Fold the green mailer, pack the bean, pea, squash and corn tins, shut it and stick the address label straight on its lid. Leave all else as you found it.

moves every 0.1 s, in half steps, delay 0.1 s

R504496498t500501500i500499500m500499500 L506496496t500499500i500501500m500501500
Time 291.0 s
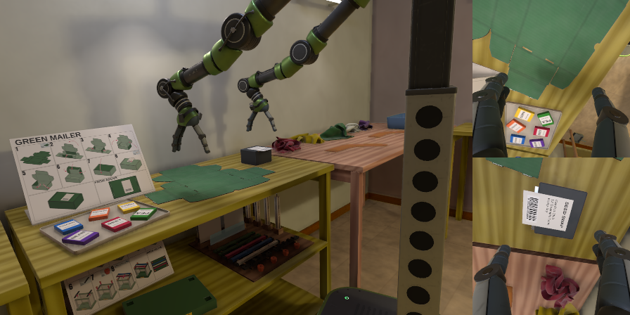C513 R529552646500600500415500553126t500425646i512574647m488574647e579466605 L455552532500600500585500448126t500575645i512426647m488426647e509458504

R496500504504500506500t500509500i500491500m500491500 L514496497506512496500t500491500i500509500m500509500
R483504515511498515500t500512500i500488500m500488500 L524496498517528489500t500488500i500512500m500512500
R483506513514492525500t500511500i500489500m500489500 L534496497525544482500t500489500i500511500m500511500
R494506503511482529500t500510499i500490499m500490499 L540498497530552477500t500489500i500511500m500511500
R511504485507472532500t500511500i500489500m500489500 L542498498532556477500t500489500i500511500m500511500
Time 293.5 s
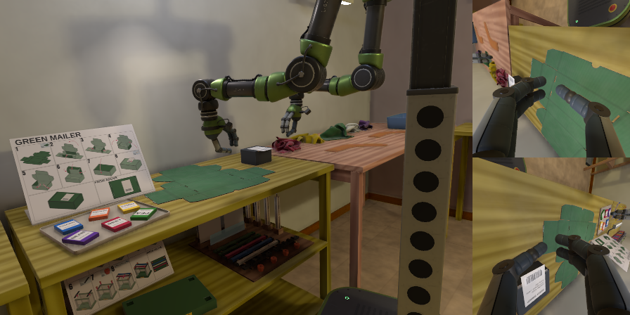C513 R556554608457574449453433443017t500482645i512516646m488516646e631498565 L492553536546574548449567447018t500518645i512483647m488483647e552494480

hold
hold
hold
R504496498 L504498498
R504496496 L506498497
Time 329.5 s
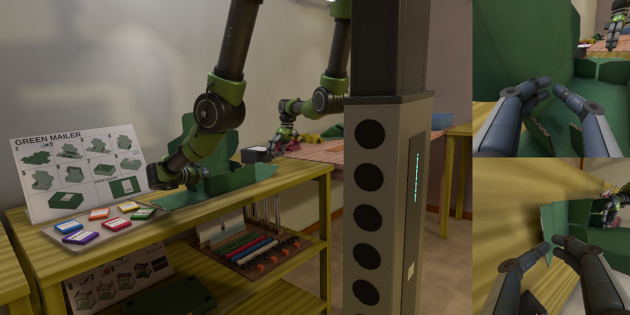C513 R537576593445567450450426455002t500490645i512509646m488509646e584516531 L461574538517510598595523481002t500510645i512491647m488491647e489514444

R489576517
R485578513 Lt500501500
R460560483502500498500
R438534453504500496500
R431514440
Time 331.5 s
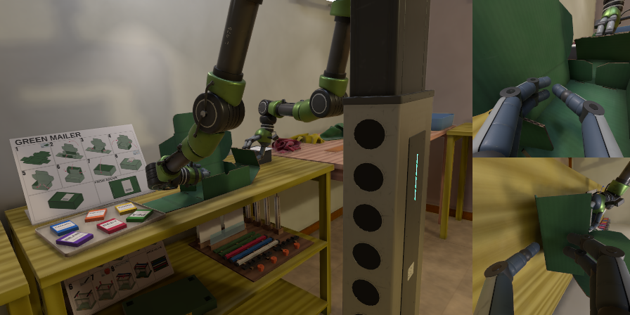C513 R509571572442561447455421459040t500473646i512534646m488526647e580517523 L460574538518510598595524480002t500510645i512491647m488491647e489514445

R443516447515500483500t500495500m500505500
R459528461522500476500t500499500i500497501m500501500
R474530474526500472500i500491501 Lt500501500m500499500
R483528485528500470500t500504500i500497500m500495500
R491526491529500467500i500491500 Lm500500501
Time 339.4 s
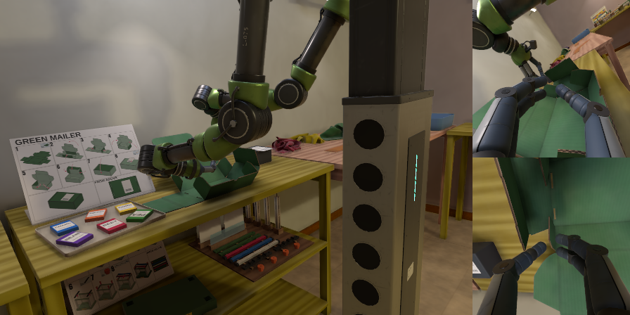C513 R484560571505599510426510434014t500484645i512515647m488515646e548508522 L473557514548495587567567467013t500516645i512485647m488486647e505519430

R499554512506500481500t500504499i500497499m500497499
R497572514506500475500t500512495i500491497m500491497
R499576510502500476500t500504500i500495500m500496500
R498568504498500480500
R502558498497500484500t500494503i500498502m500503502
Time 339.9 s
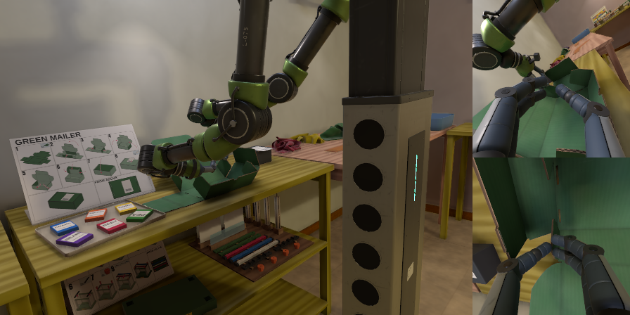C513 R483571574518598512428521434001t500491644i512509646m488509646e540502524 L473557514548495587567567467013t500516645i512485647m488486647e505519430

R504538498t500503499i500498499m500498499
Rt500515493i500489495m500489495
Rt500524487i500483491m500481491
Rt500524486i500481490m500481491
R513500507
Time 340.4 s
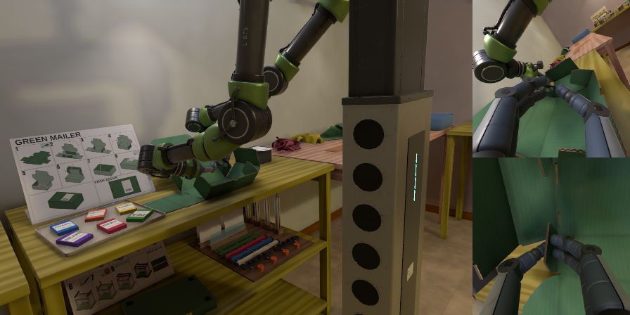C513 R483578573523597511429524434000t500492644i512506645m488507645e533496527 L473557514548495587567567467013t500516645i512485647m488486647e505519430

R521500514t500522487
R532500521502500502500 L502498500
R536500521506500505500i500482491
R537502511515500515500 L504498500
R536504497526500524500
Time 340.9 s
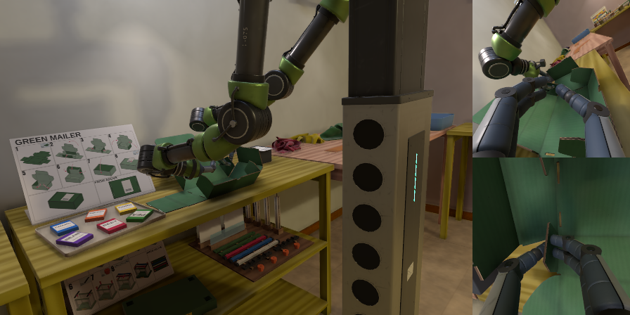C513 R487578576521597512429524434000t500492644i512506645m488507645e537500526 L473557514548495587567567467013t500516645i512485647m488486647e505519430

R533506485535500529500
R530510477535500531500
R530514473526500522500
R526518472
R524522474
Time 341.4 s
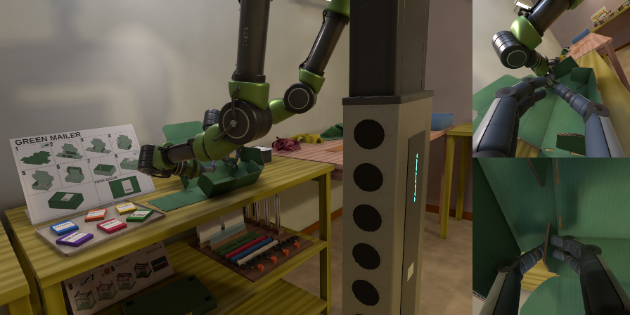C513 R492579573504595531424523439000t500492644i512506645m488507645e555512517 L473557514548495587567567467013t500516645i512485647m488486647e505519430

R524528476
R522532478
R519534482m500485493
R513530491
R510526497498500498500
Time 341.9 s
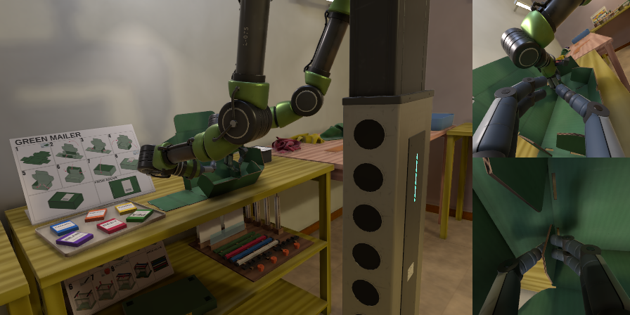C513 R495583569502594534424523439000t500491644i512506645m488505643e560514514 L473557514548495587567567467013t500516645i512485647m488486647e505519430

R508522501m500487496
hold
hold
hold
hold
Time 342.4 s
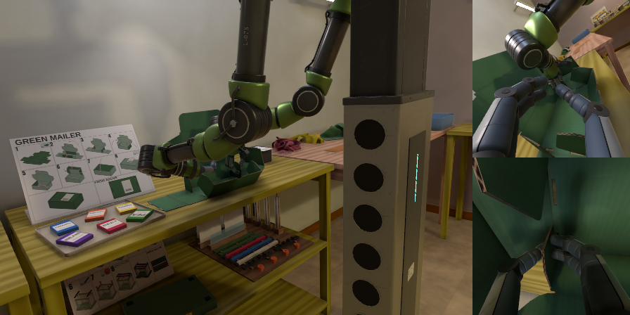C513 R496584568502594533424523439000t500491644i512506645m488506643e561514514 L473557514548495587566567467013t500516645i512485647m488486647e505519430

R502514504 L495506535497500494500
R504516504 L489516563495498486500t500496500i500505500m500505500
L487536559502494472500
R502516504 L485554535509490459500t500496501
Rt500523487m500484494 L474550526504484457500t500495498i500504498m500505498
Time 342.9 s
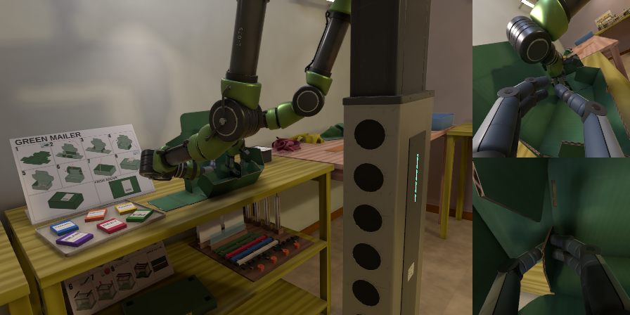C513 R496585568502594533424523439000t500492644i512506645m488506643e561514514 L471561522546488588575558469005t500512645i512490647m488490647e497518436

L457534536493480462500t500498500i500501500m500501500
L448524547481478469500
L444524555472478474500t500501501
L447536559464474477500
L453548560460472479500
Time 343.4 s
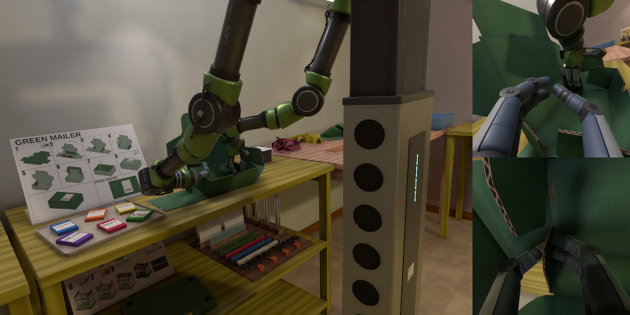C513 R496585568502594533424523439000t500492644i512506645m488505643e561514514 L462567529531488594589538476002t500510645i512490647m488491647e487514443

L474544550467478485500
L497534534
L510526521
L513526511
Lt500502501
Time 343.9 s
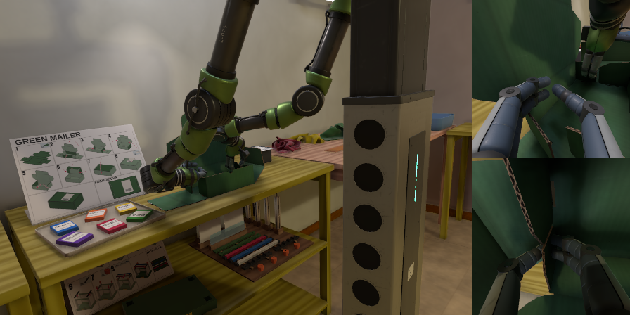C513 R496585568502594534424523439000t500492644i512506646m488505643e561514514 L457573537520505598595525480002t500510645i512490647m488491647e483511448

hold
L510520503
Lt500501500
hold
hold
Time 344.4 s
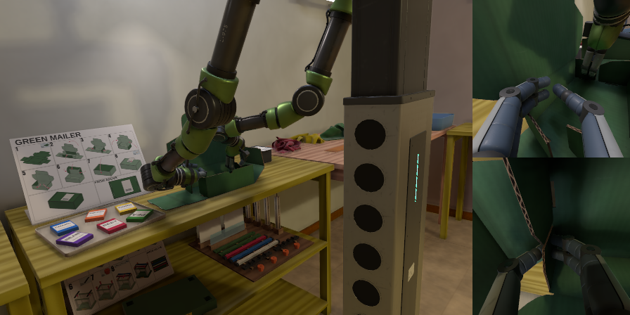C513 R496585568501594534424523439000t500492644i512506646m488505643e560514514 L457574538520509598595523479003t500511646i512490647m488491647e483511448

R502506504
R504496500
R506472496496504496500
R505444488494508495500
R502408480488506497500 Lt500500499m500501499
R502382476478502502500t500518491i500486493m500488495
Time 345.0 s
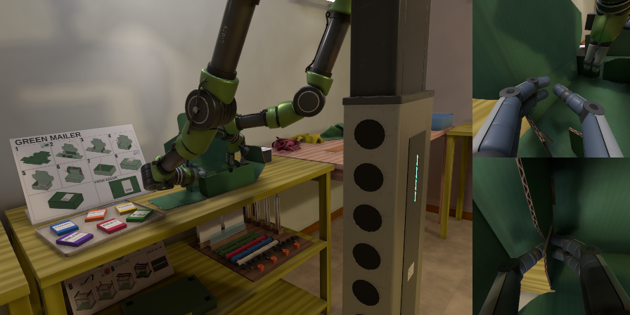C513 R497578567504595531423522440000t500492644i512507646m488506644e562515513 L457574539520509598595524479004t500511646i512490647m488488648e484512448

R515368485465498513500t500506497i500495498m500495498 Lm500504498
R532366503456494522500t500499500i500501500m500500499
R561384531450494528500t500497500i500502500m500500499 Lm500505499
R583412553447494533500t500499500i500501500m500497498 Lt500499500i500502499m500503499
R596460568447496537500t500499500i500502500m500498498 Lt500496498i500505498m500503499
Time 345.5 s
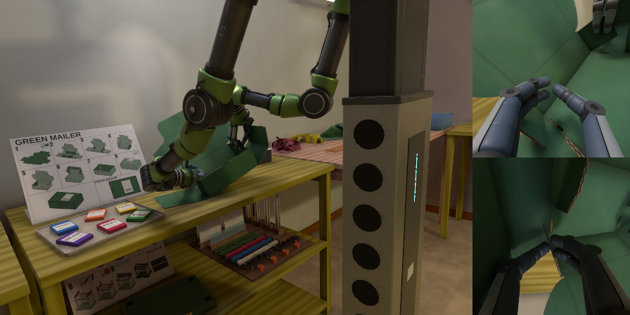C513 R502556567491599506423497436002t500490644i512507646m488510645e568517515 L457575539520509598594525478003t500510645i512490647m488491646e483511448

R596504572449496538500t500496500i500505500m500502499 Lt500500501i500500499m500499501
R586534565453498540500t500487501i500513501m500512501 Li500499501m500499501
R569548554455498542500t500493501i500507501m500507501 Lt500503502
R550556540458500544500t500489501i500512501m500514501 Lt500502501
R535560529460500546500t500496500i500506500
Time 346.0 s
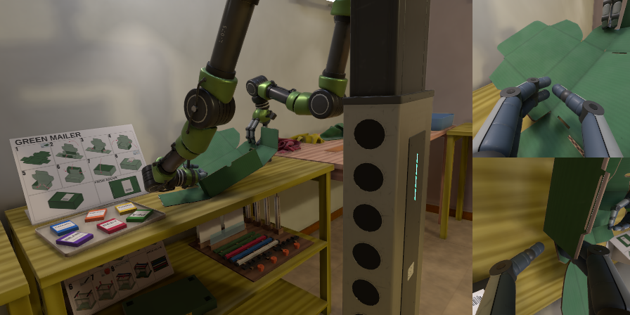C513 R519559579462587468434451444024t500479645i512518647m488523646e579518520 L458575539519507598595525479002t500510646i512491647m488491647e483511448

R519560516462502545500t500492500i500510500m500512500
R507556507464502543500t500496500i500505500m500507500 Lt500501500
R494542495465502541500t500493500i500508500m500509499
R485526487469500537500t500495500i500506500
R485514487478500526500t500496500m500503499
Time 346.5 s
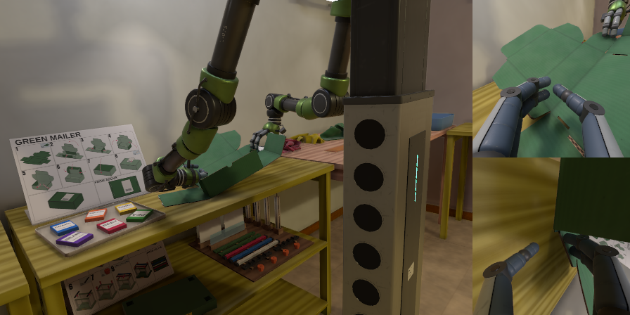C513 R520568580440561448453421461047t500470645i512530647m488538646e582517524 L458575539519508598595525480003t500511646i512491647m488491647e483511448

Ri500503500m500499500
Ri500501499m500497500
Ri500499500m500495501 Lt500499500
Ri500499500m500494501
Rm500494501
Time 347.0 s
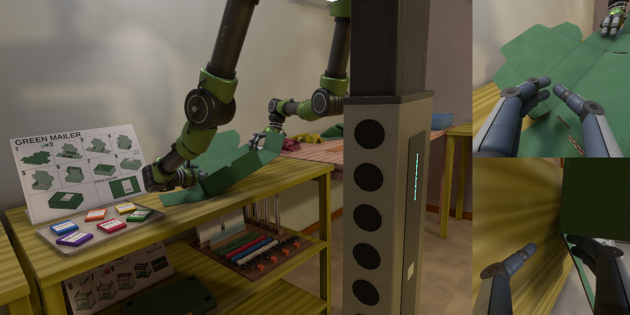C513 R519569579436554446458416465049t500468645i512531647m488537646e582517525 L458575539519508598595525479002t500511646i512491647m488491647e483511448

R500500498m500494500
Rm500494500
R498500496m500494500
Lt500500499
Rm500495500
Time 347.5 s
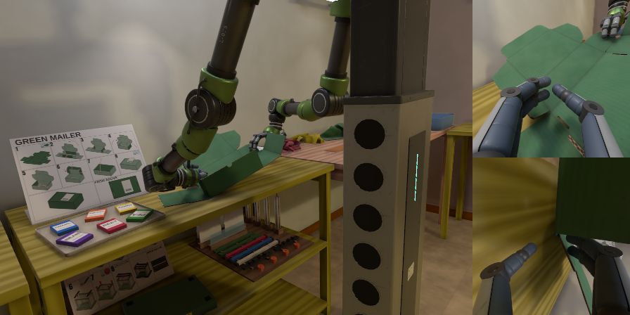C513 R518569579436554446458416465046t500468645i512531647m488532647e582517525 L458575539519508598595525480002t500510646i512491647m488491647e484511448

hold
Lt500501500
Rm500497499
Rm500498499
L511506493
L516504497
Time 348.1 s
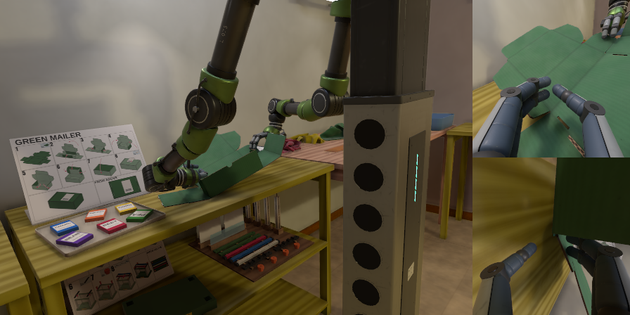C513 R518569579436554446458416465045t500468645i512531647m488531647e582517525 L458575539519508598595525480002t500510645i512491647m488491647e484512448

L522500500t500501501
Rm500499500 L526496504
Rm500501500 L527492506t500505501i500496500m500496500
L525488508t500505500
L518476504t500506500i500495500m500495500
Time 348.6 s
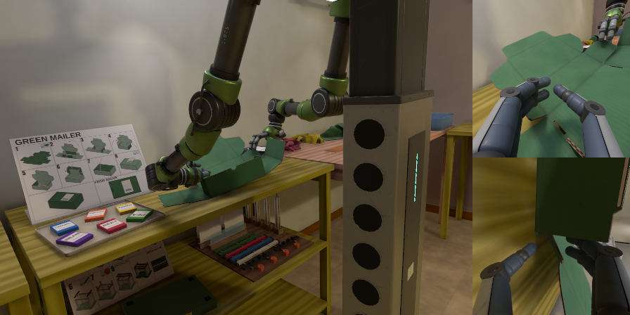C513 R518569579436554446458416465045t500468645i512531647m488530646e582517525 L461574540520507598595525479007t500513646i512489647m488489647e486513447

L514462499t500505500
L505444494
L501432490
L499438488t500499500
Lt500497500
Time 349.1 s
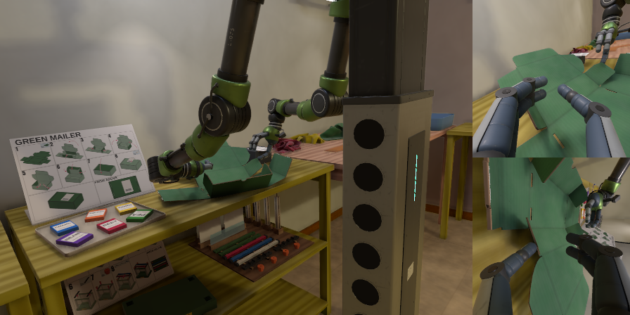C513 R518569579436554446458416465046t500468645i512531647m488530646e582517525 L462565540519504598594526480016t500519646i512486647m488486647e493516442

L501482494
hold
hold
hold
hold
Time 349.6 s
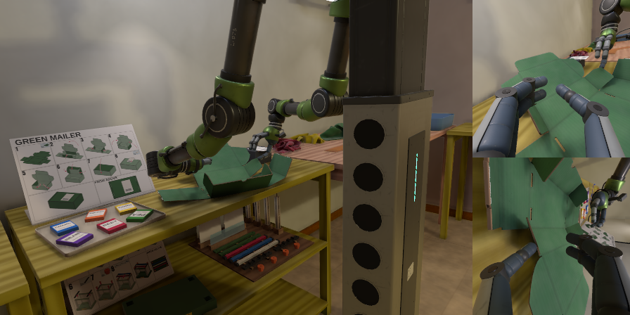C513 R518569579436554446458416465046t500468645i512531647m488530646e582517525 L462562540519503598594527480013t500516646i512486647m488485647e495517440

hold
hold
L502498496
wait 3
R502500498502502498500t500504500i500496500m500496500 L506500501501514514500t500499500i500501500
R502502496504504496500t500505500i500495500 L510498505503528530500t500495498i500504498m500503499
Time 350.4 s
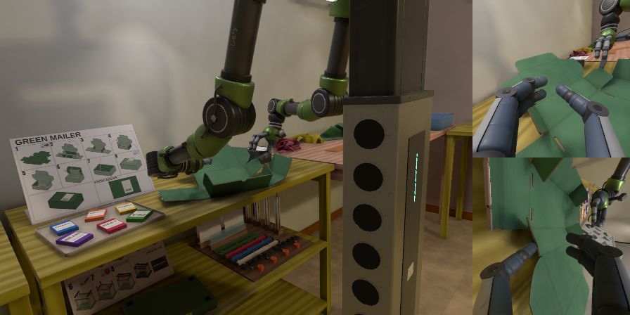C513 R518569579436555446458416465044t500469645i512530647m488530646e582517525 L462562539521503598594528479013t500516646i512486647m488485647e495517440

R502504496503506494500i500495500m500496500 L515498509503538540500t500497500i500502500m500503500
R504504496505508494500t500503500 L515496511502542544500t500495498i500504499m500503499
R504504498505508494500t500510497i500492498m500493498 L515496511502544546500t500492497i500506498m500506498
R504504496505508494500t500503500i500498500m500498500 L517496511502544548500t500501500i500500501m500500501
R504504496503506494500t500499501i500501501m500500501 L519496510502544548500i500498501m500499501
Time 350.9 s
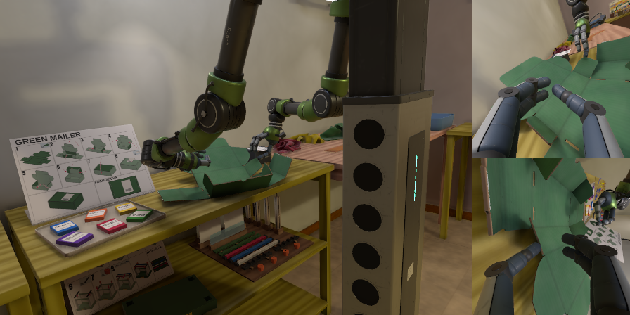C513 R518570579436559450453419465029t500477644i512523646m488524645e583518523 L465561541543510590575551458000t500508643i512491645m488490645e490514446

R504502496503506494500i500503501 L517496511502544548500t500505502
R504502496503506494500 L517498511502544546500
R504504496505508494500 L515498511502544546500
R504504496505508494500t500499500 L517500509502544546500
R502504496505508494500 L517500509502544548500
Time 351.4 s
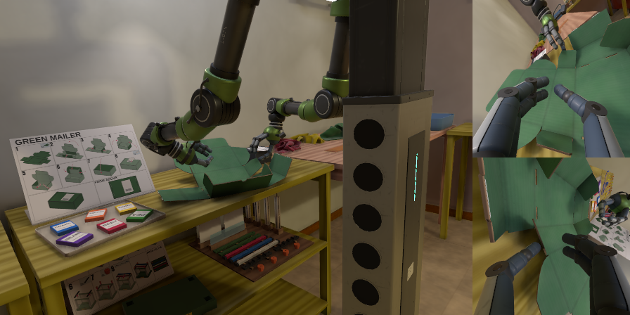C513 R519571579437564456447423465034t500474646i512525647m488525647e584518520 L469562544564528572535573441008t500513645i512488647m488488647e486511454

R502504496505506494500 L519504508502544548500
R504504496505506494500 L519506510502544548500
R504502496503506494500 L521514512502544546500
R504502496503506494500 L523522512502544546500
R502504496503508494500 L525530510502544546500
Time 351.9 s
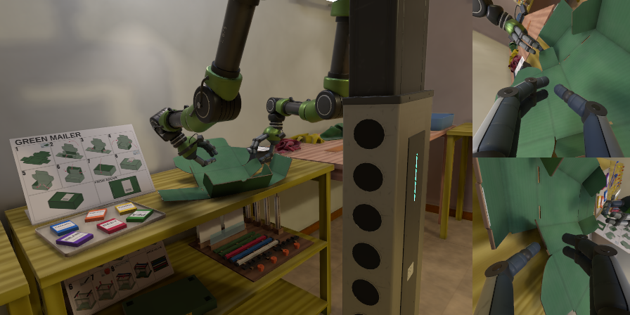C513 R519572578438567460442426465034t500474646i512525647m488525647e584519518 L473564545570547553495578438008t500513645i512488647m488488647e487509459

R502504496505508494500 L523532508502544548500
R504504496505508494500 L523534508502544548500
R504502496505506494500 L521538506502544548500
R504502496505506494500 L521546506504544546500
R502504496503506494500 L521554506504544546500
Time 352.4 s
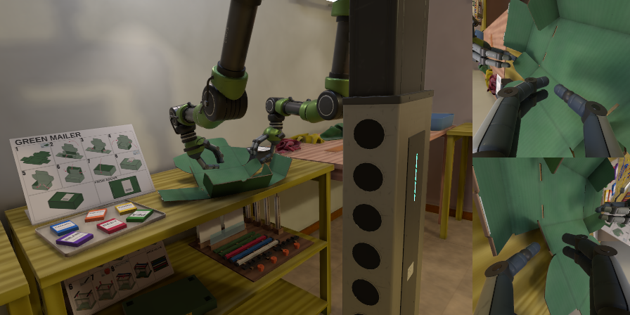C513 R520573578439572466437430466034t500474646i512525647m488525647e585519515 L478573547563571531448568449008t500513645i512488647m488488647e493509463

R502504496503506494500 L521566506504544546500
R501504494503508494500 L519574506502542546500
R503504494505508492500 L514570503503530534500
L508562499
R502500496504504496500 L502548498
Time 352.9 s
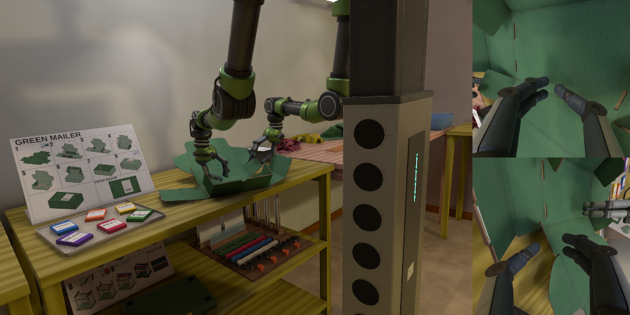C513 R520574577441575470432434467034t500474646i512525647m488525647e586519514 L481586548549585518422552466008t500513645i512488647m488488647e498509465

R500500498 L498536496
hold
hold
L504510498t500507503
Lt500509504
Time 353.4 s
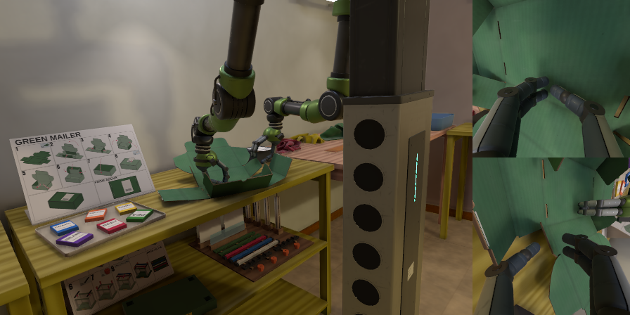C513 R520575577442576472431436467034t500474646i512525647m488525647e586519513 L480591548547586518420551468001t500507642i512488647m488488647e498509466

Lt500510505
Lt500512506
Lt500513506
Lt500515506
Lt500516506
R502498500 Lt500517506
Lt500518506
Lt500519506
R500500500 Lt500520506
Lt500521506
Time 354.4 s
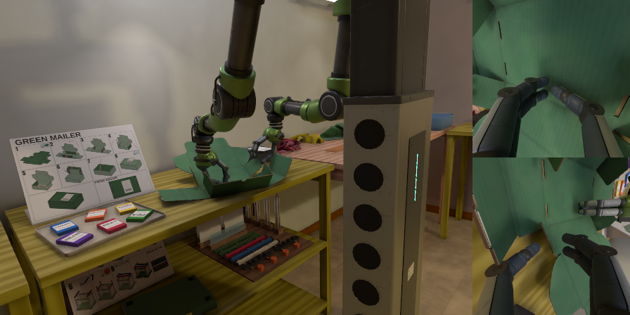C513 R521575577442576472431435467034t500474646i512525647m488525647e586519514 L480590548547586518420551468003t500508644i512488647m488488647e498509466

Lt500522507
R490504499t500501500i500499500m500499500 Lt500523507
R471512494 Lt500523507
R457506486m500499500 Lt500524506
R456490474 Lt500525506
R457478466t500505500i500495500m500495500
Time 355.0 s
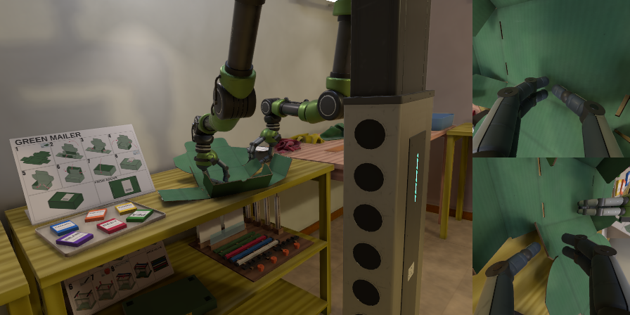C513 R516576576442576472431436467033t500475646i512524647m488524647e585519515 L480590548547586518420551468004t500509644i512488647m488488647e498509466

R459476463 Lt500526506
R453484466t500501500i500499500m500499500 Lt500527506
R445490467t500507498i500495499m500495499 Lt500527506
R439500473t500512495i500491497m500491497 Lt500528506
R434508478t500511496i500492497m500492497 Lt500528506
